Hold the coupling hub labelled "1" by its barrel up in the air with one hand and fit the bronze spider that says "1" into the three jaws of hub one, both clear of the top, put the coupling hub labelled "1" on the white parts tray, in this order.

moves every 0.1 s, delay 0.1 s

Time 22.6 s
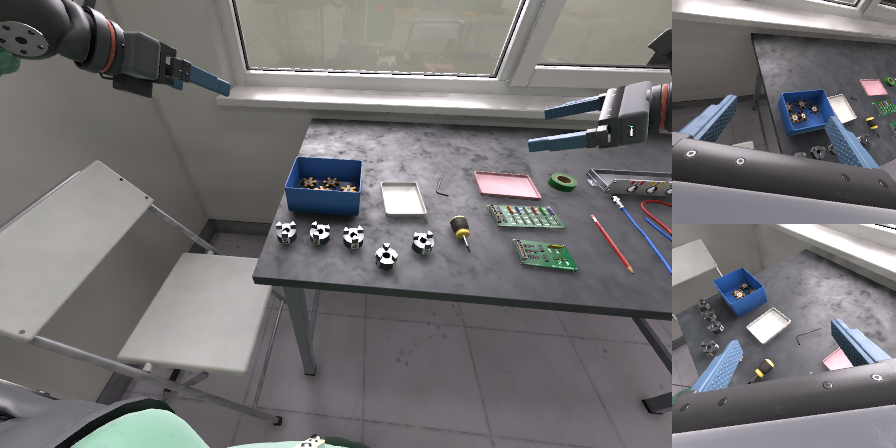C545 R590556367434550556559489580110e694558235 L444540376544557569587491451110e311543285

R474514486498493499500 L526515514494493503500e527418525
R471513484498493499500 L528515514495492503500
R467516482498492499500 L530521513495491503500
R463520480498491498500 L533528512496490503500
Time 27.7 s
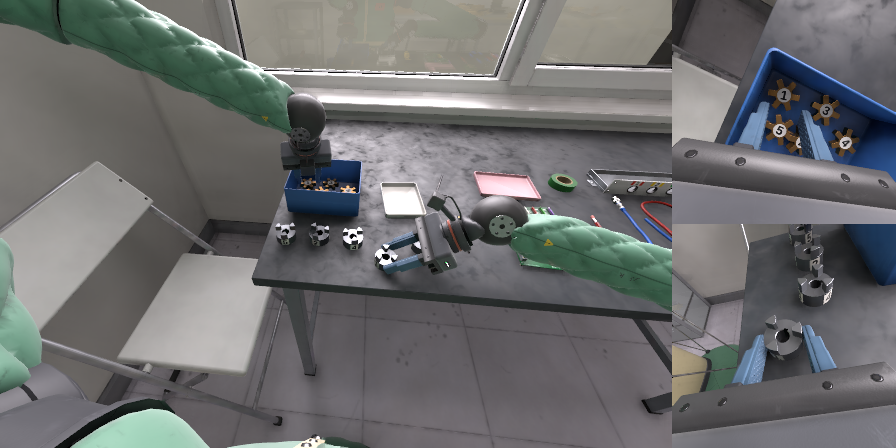C545 R525613338417555504504500600044e679589272 L482606399495593537599500513037e378492351

R497461504500499500500 L498514503500499500500
R493462508500498500500 L499512501
R488464517500496500500e488490531 L500508500
R484468526500495500500 L500504499500500500478
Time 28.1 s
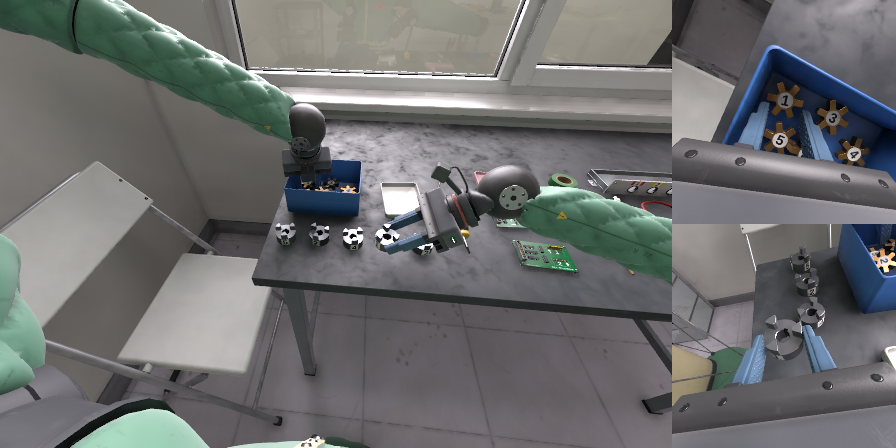C545 R523598341417556502503500600044e678584277 L481612400495593537599500514037e379495353

R481472531500494500500
R482476529501494501500
R488484518
R496493506
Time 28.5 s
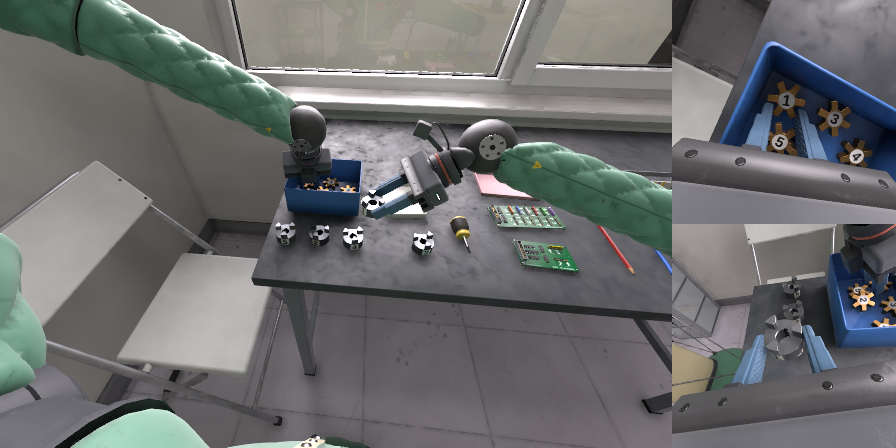C545 R516587353417555495494500600044e670581293 L481613400495593537599500514027e380495353

hold
R500498498500500500500
hold
hold
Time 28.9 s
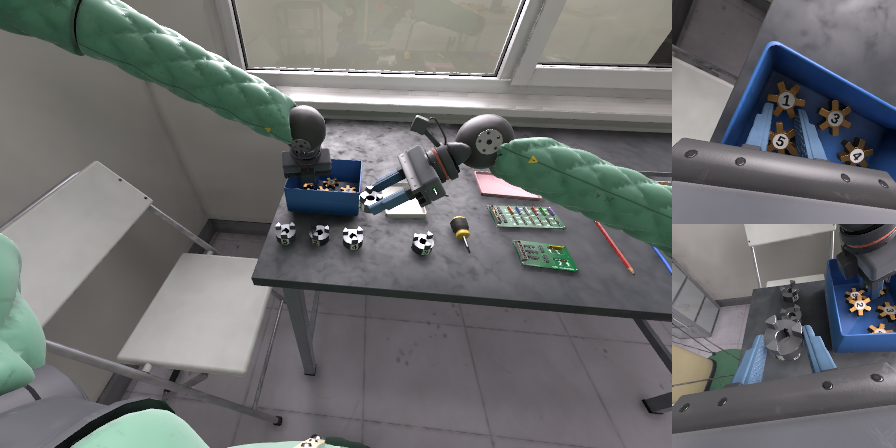C545 R516586353417555495494500600044e668581295 L481613400495593537599500514027e379495353

hold
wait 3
R502499499 L502498499
hold
R502498499
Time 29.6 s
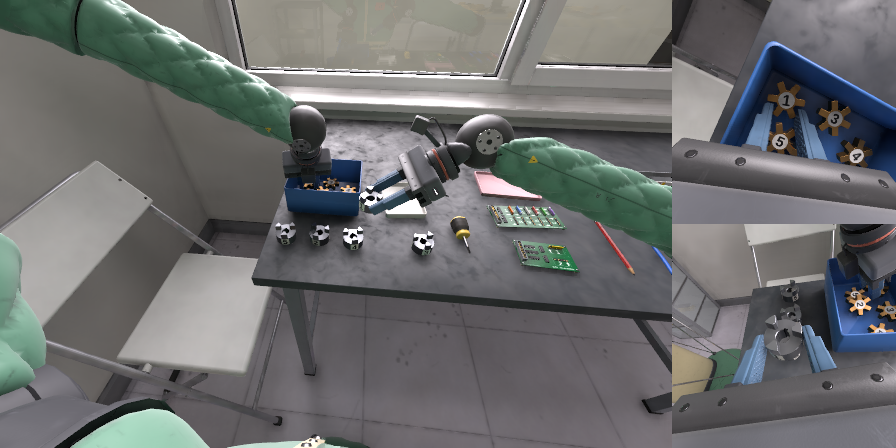C545 R516587353417556495494500600044e669581295 L482613400495593537599500514027e380495353

hold
R500498499
L500497498
L500487497
L501474496
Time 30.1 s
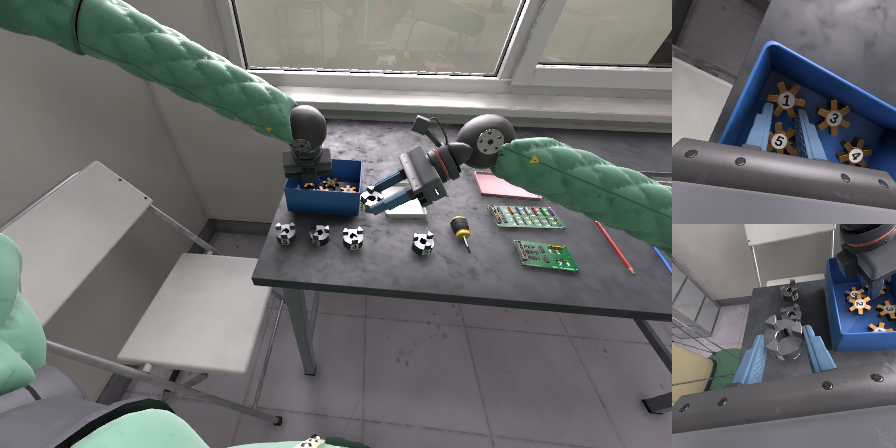C545 R517587353417555495494500600044e669581294 L482613400495593537599500514027e380495353

L502458494e495486489
L502449492500501500500e493483485
L505448487500505500500e492482484
L509454481500510500500e494484486
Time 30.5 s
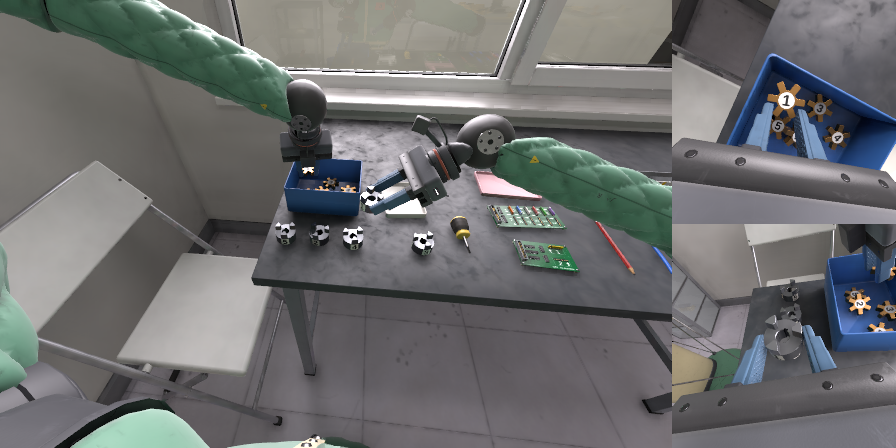C545 R517587353417555495494500600044e669581294 L482598398495593537599500513027e376488347

L513466477500515500500e495490490
L516479475500518500500e497496495
L517486474500519500500e498500498
L517487473500520500500
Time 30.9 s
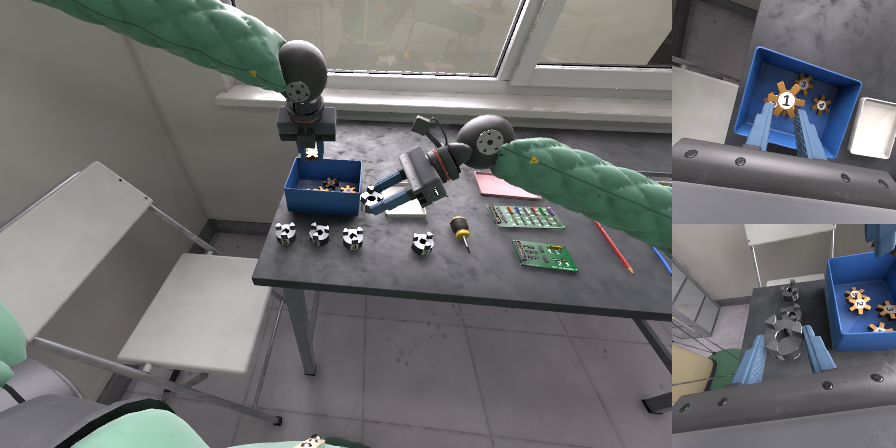C545 R517587353417555495494500600044e669581295 L487584390502593537600500494027e373483341

L516488473500520500500
L516487473500520500500
L516488473500520500500
L517487473500520500500
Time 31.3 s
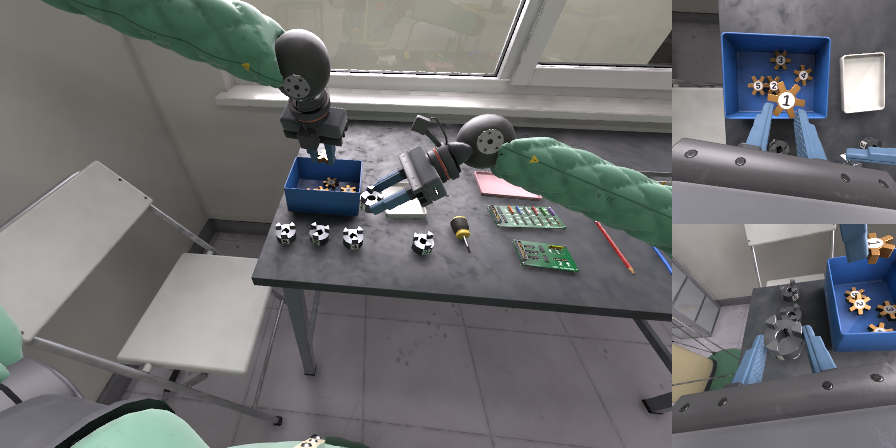C545 R517587353417555495494500600044e669581295 L494579379512593535594501466027e371481339

L517488473500520500500e500503503
L517488472500520500500e500504504
L516488473500519500500e501504505
L516487473500519499500e503502504
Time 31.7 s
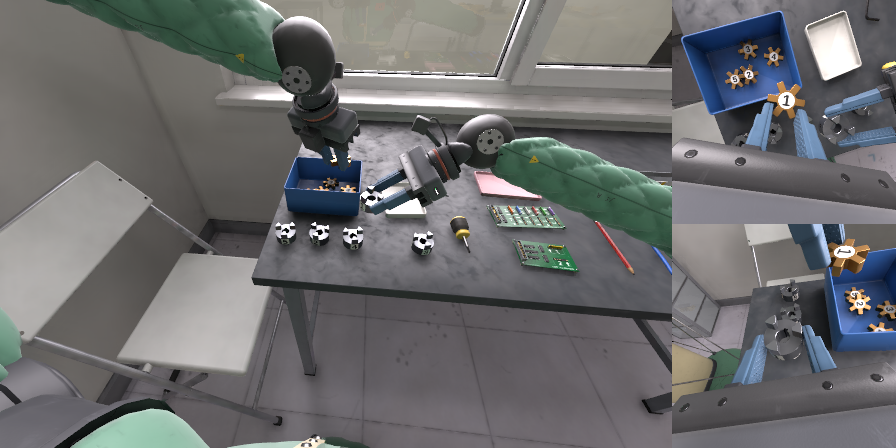C545 R517587353417555495494500600044e669581295 L501574368522593531580501440027e371481338

L516488473500520499500e503502504
L516488473500520500500e505502505
L516495475499518500500e509504509
L516504479499515500500e513506514
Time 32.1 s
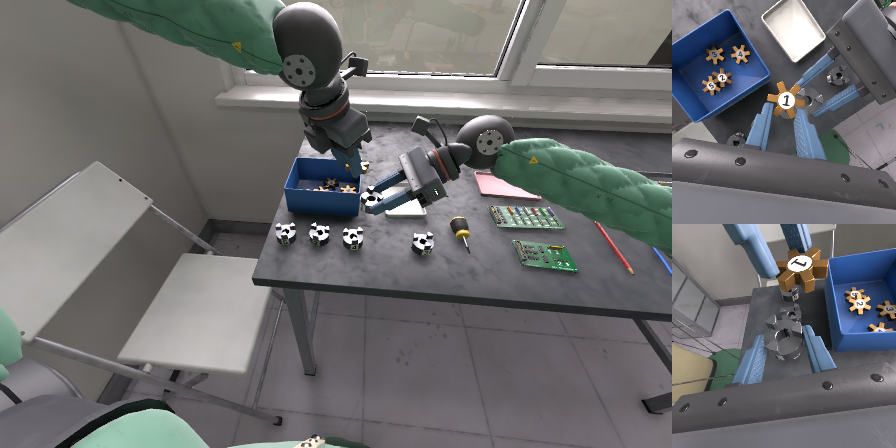C545 R517587353417555495494500600044e669581295 L508570357530593524560501420027e372480339

L514515487500509500500e516508517
L511523494
L506517499500501499500
L502506499
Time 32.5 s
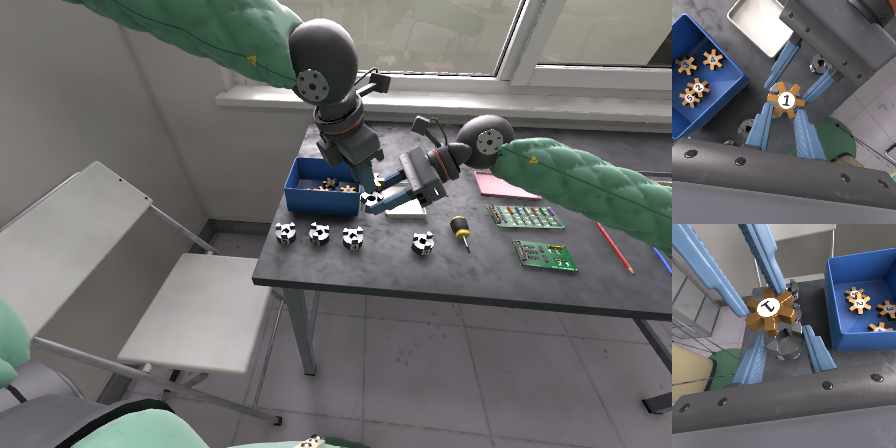C545 R517587354417555495494500600044e669581295 L514575351532593519548501412027e378481343

hold
hold
hold
hold
